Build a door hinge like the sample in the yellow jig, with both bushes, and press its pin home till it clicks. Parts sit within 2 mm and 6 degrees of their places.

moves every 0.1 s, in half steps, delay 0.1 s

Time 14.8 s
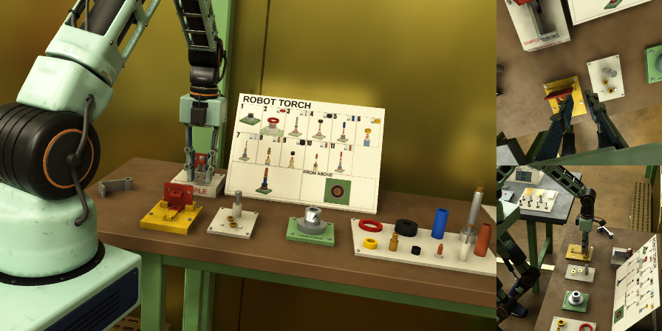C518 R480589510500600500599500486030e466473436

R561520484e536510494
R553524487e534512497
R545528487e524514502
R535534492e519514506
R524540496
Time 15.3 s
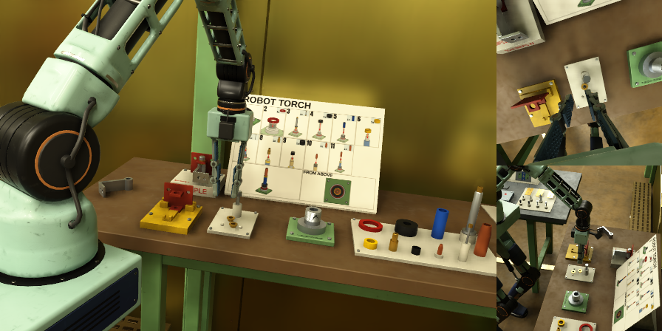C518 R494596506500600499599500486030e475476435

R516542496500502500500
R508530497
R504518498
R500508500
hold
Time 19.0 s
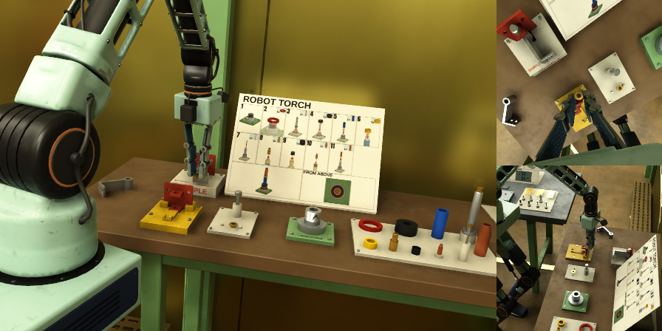C518 R473589519504600506589500454018e463473439

R410500547506528497500
R412500547508528497500
R412500547508528495500
R411500549506528495500
R412504547504524496500
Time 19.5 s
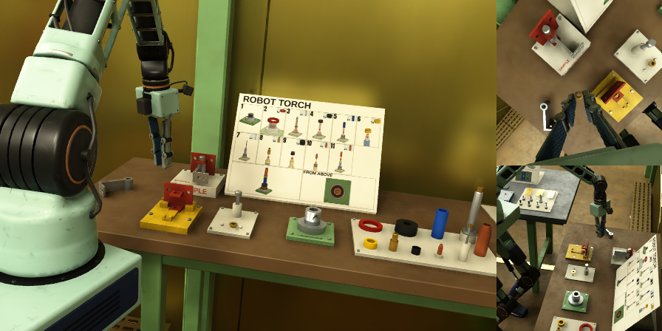C518 R448589532509599510573500432018e448477447

R420504544504522498500
R429508537506518497500
R439512532504514498500
R450518527504510498500
R460524524502508500500
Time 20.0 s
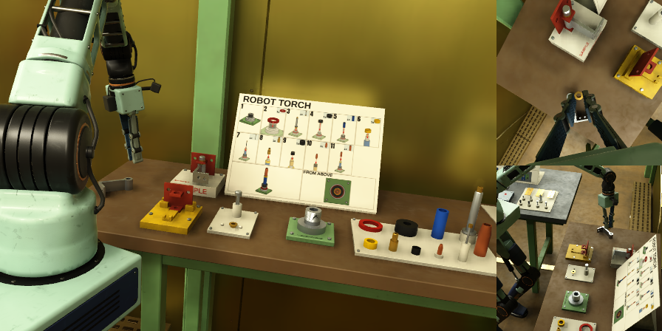C518 R428591543514598510560499420018e434486455

R472532517502506500500
R479536512502504500500
R488528505502502500500
R496516500
R500508500
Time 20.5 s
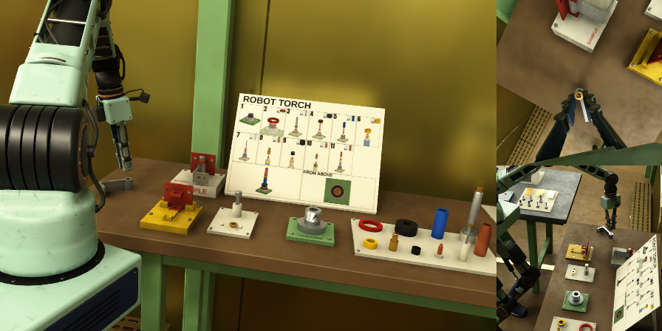C518 R422599546516598511556500417018e428494460

hold
hold
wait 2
R502506500
R502514502498502500500
R504520502
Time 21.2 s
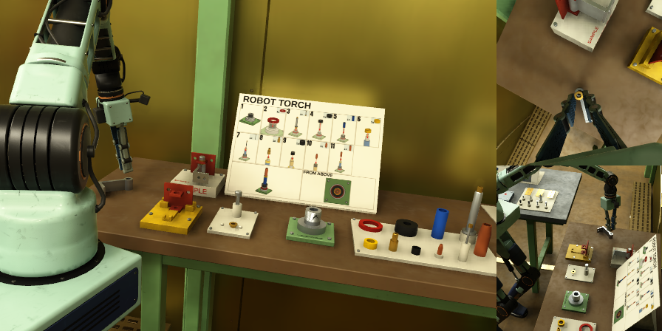C518 R422600547516598511556500417018e428494461

R502518504500500500500e509510507
R502514502
R500512500
R498508498
hold
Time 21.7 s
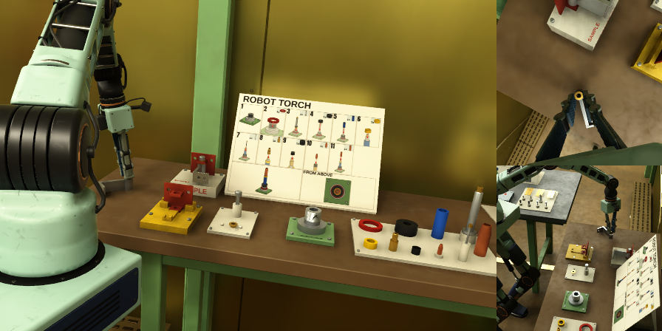C518 R423604547516598510556500417018e429497462

R498502500498500504500
R498502500495500509500
R502502502491500513500
R504502502489500515500
R504502504490500517500
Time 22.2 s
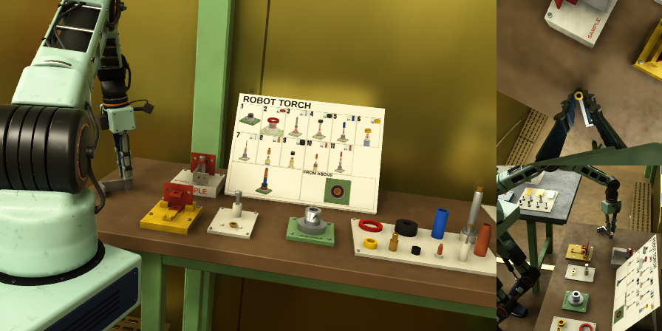C518 R423605547510599506556500417018e432499464

R504502504489500515500
R502504502493500511500
hold
R500500500
hold
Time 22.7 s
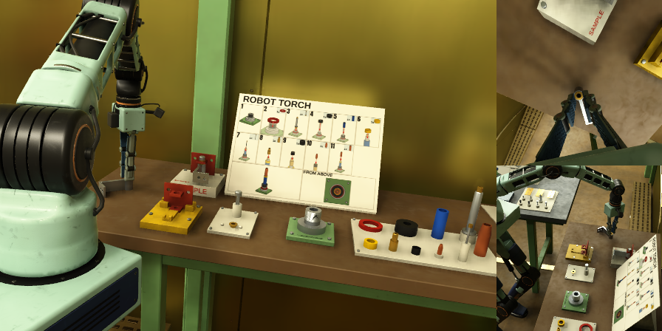C518 R424605547499600499556500417018e438503467

R500500500500500498511
hold
R500500500500500500500
hold
R500500500
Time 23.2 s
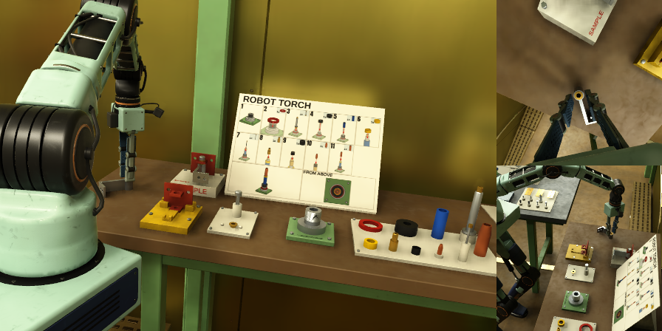C518 R424605547500600499556500417030e438503467

hold
hold
R485500489
R472502481
R470510479
R478520484
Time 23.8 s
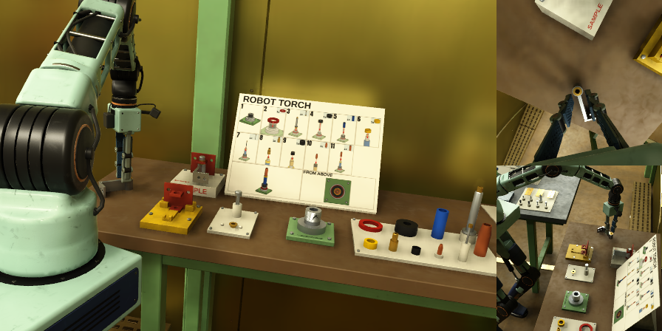C518 R421606545499600499556500417030e437502466

R489524491
R496520496
R500512498
hold
hold
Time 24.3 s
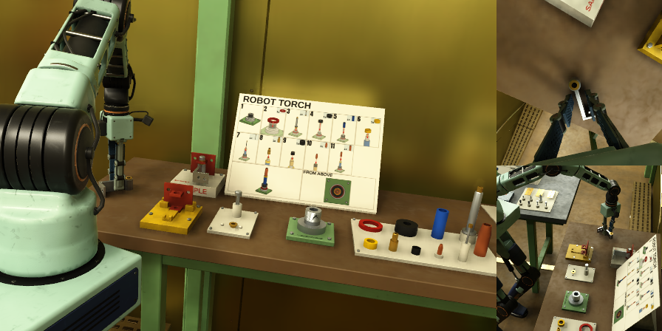C518 R418611543500600499556500417030e435502466

R500498502500500500470
hold
R500500500
hold
hold
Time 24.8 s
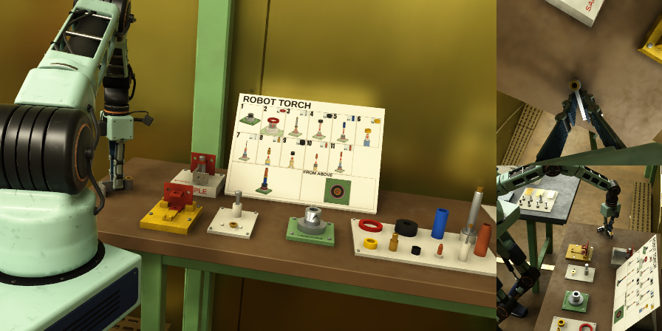C518 R418610543500600499556500417008e435502466

hold
hold
hold
R502484498500498500500
R505470491500496498500
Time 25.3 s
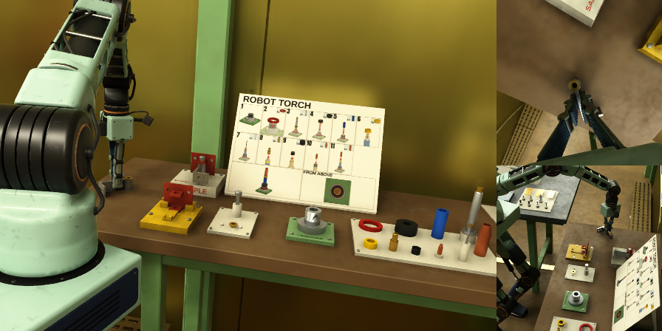C518 R418610543500600499556500417007e435502466

R512462479500492498500
R518466462498488498500
R529470445496482498500
R539476430496476496500
R548482419493468495500
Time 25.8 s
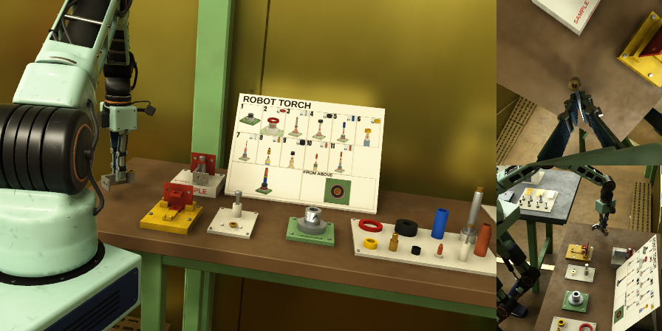C518 R423602533502600498566498425007e438491460

R553486412491462495500
R557488412491460493500
R565488411493458493500
R568486415493458493500
R570488421493460491500
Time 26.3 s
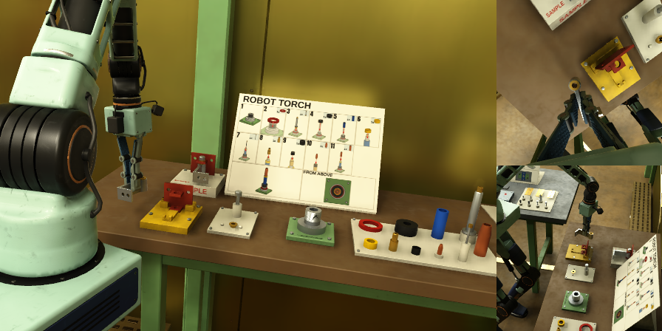C518 R439599509509600496588490454007e445476445

R571490428495466490500
R568490435497470492500
R557496452498478496500
R545504469498486496500
R533516491498490496500
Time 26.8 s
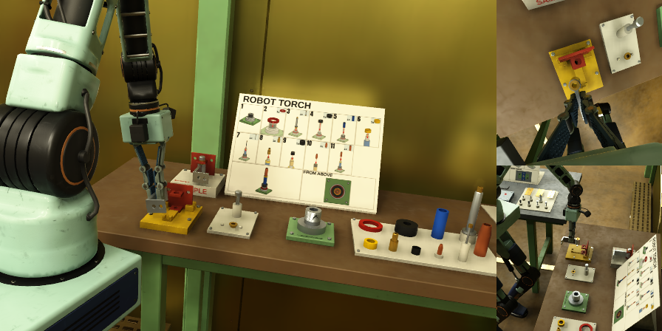C518 R456597492516599497597484480007e449466432

R523524506498494498500
R514520515
R505512514
R501504506
R500500502
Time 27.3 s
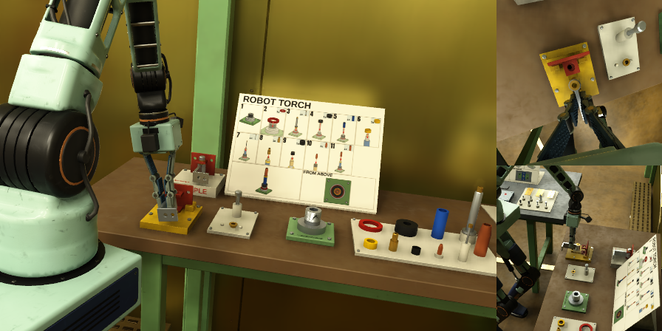C518 R461602494517599496597483484007e452469436

R500498500500498500500
hold
hold
hold
R500502502
R500506504
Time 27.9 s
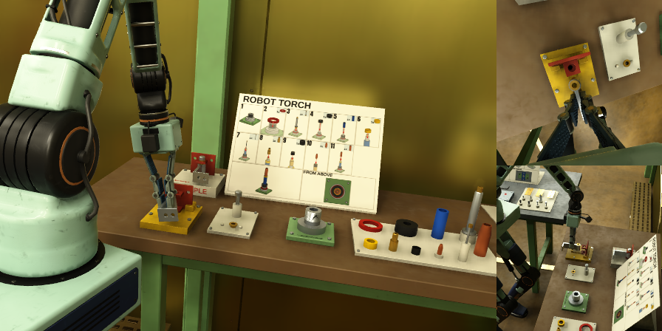C518 R461602494517599496597483485007e452469436

R500508502
R500506500
R496502500
R494500503
R498500502501500508500
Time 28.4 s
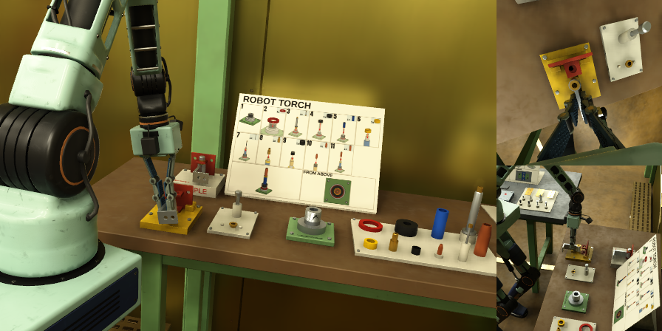C518 R460604494517599496597483485007e452470437

R504502502504500518500
R506504501504500524500
R506504501502500522500
R505502506501500512500
R503500508
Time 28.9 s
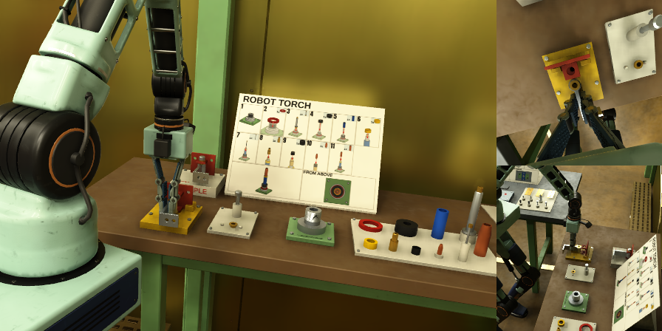C518 R462605495500600499599499484007e461470435

R501500510e511506505
R501500512e511506505
R501500512e505506506
R503498510e501504506
R503498510e501504506
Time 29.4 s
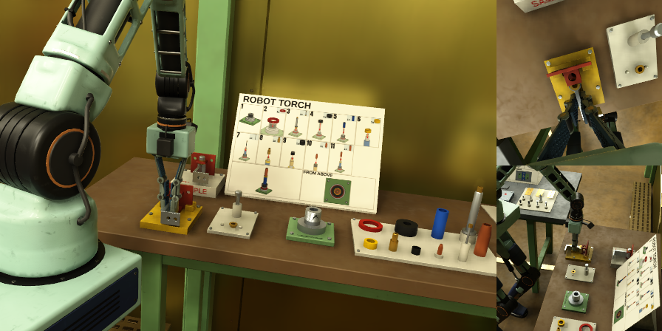C518 R462605498500600499599500485007e463472436

R501498512e501504506
R501498512e501504506
R501498512e500504504
R503498510e500504504
R501498510
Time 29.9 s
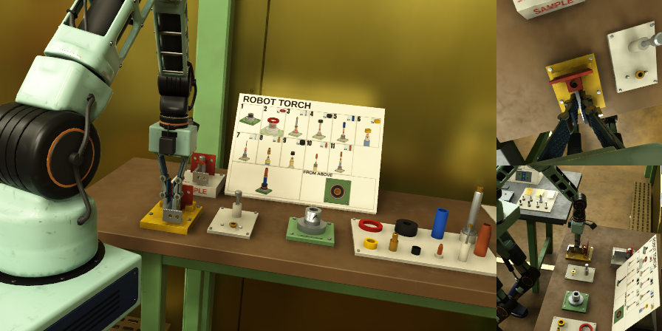C518 R463605501500600499599500485007e464473438

hold
hold
hold
R500500500500500500522
hold
hold
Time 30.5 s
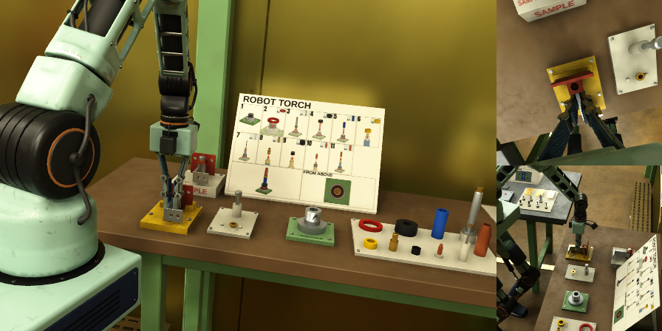C518 R463605502500600499599500485008e464474439

hold
hold
hold
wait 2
R500480500
R502462500500502500500
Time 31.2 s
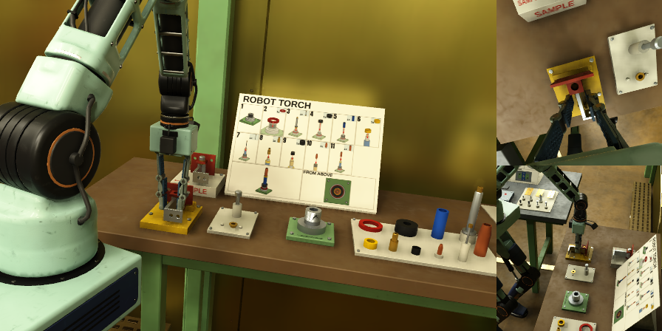C518 R463605502500600499599500485029e464474439

R508456499500508500500
R518462498500516500500
R536472496500528500500
R554484493500538500500
R567496491500550500500
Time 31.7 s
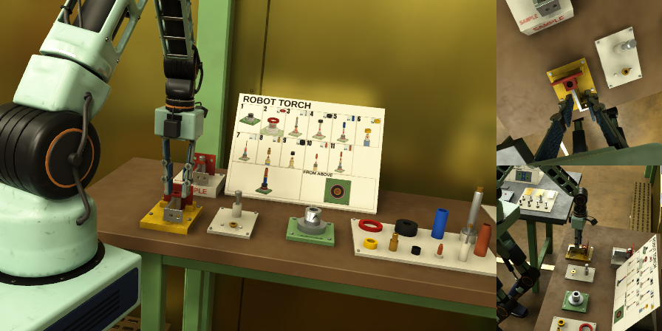C518 R467595501500600499596500472029e463469433

R577504490500562500500
R583508490502568500500
R581512488502566500500
R571516489500554500500
R560522494500542498500
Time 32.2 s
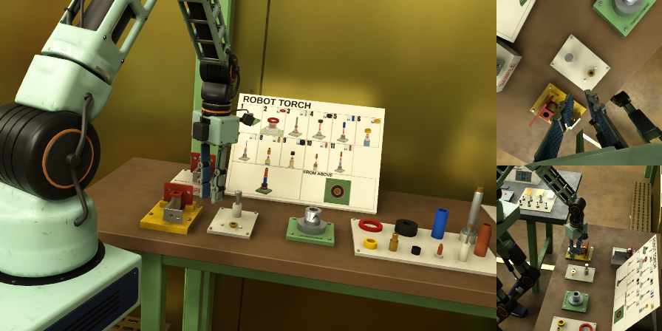C518 R488596498499600500566500425029e467471433

R544528496500530498500
R530530497500520500500
R518526496
R508518499
R502510500502500498500
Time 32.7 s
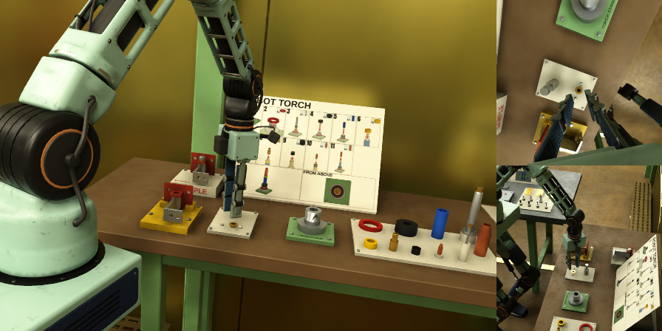C518 R499603497499600499544500410029e472475436

R500502500
hold
hold
hold
R500514500
